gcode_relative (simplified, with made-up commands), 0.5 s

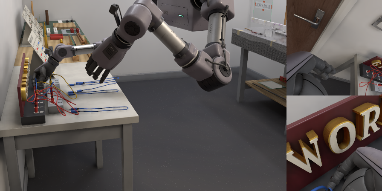R 578 -520 66, 44 56 -71, 52 -80 -31, 1, tips 14 35 124, 21 57 125, 5 45 63, -12 43 56, -28 40 51. L 498 250 369, -33 -83 -46, -84 3 55, 96, tips 15 12 123, 26 -105 124, 5 -106 125, -16 -106 122, -40 -102 103. Base. Camera 905 1316 648, -43 -84 -34, -89 46 0

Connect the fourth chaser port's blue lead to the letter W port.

T1 G91 G1 X-2.2 Y0.1 Z-8.3 A0.0 B0.0 C0.0 S0.0
